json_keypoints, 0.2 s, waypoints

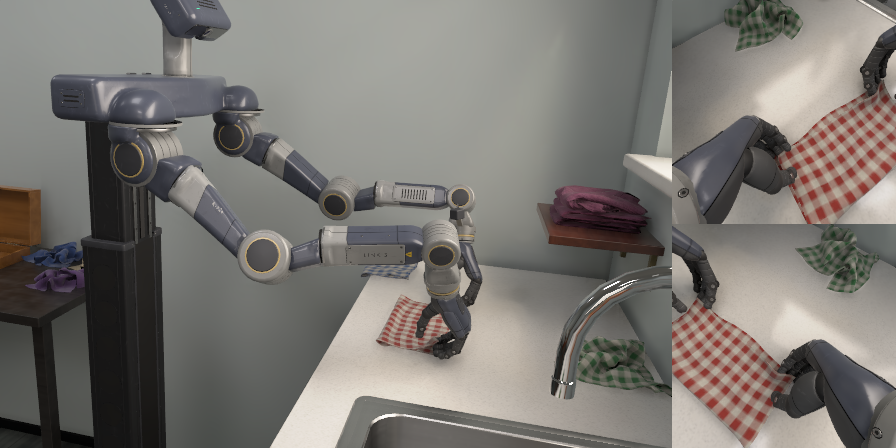R 625 -100 939, -50 26 -82, 86 22 -46, 24, tips 15 27 124, 21 66 125, 4 67 125, -13 66 122, -28 69 109. L 641 119 938, -50 -26 -82, -86 23 45, 24, tips 15 -27 124, 21 -66 126, 4 -67 125, -12 -67 121, -28 -69 109. Base. Camera 690 -1188 1442, -23 94 -25, 97 25 5
{"right": {"points": [685.2, -130.8, 1037.9, 605.6, -104.5, 949.2, 643.8, -94.8, 928.9], "thumb": [15.0, 27.1, 124.3], "index": [20.8, 66.2, 125.2], "middle": [3.9, 66.6, 125.3], "ring": [-12.9, 66.4, 121.8], "little": [-27.8, 68.7, 109.3]}, "left": {"points": [701.1, 150.8, 1037.0, 621.4, 124.4, 948.4, 659.7, 114.1, 928.2], "thumb": [14.8, -27.1, 124.3], "index": [21.4, -66.5, 125.7], "middle": [4.3, -66.7, 125.1], "ring": [-12.4, -66.9, 121.2], "little": [-27.9, -68.5, 109.1]}, "base": [0.0, 0.0, 0.000]}

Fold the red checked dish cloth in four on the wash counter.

{"right": {"points": [679.0, -130.8, 1044.6, 610.1, -104.4, 947.5, 650.0, -94.6, 931.8], "thumb": [15.3, 26.5, 124.8], "index": [20.9, 66.1, 125.2], "middle": [3.9, 66.4, 125.2], "ring": [-12.9, 66.5, 121.7], "little": [-28.2, 69.6, 109.5]}, "left": {"points": [695.5, 152.2, 1042.9, 626.7, 125.0, 945.8, 667.0, 115.0, 930.2], "thumb": [15.5, -26.6, 123.9], "index": [21.7, -65.7, 125.8], "middle": [4.4, -66.6, 125.1], "ring": [-12.5, -67.1, 121.3], "little": [-28.4, -69.2, 109.4]}, "base": [-0.3, 0.2, 0.000]}
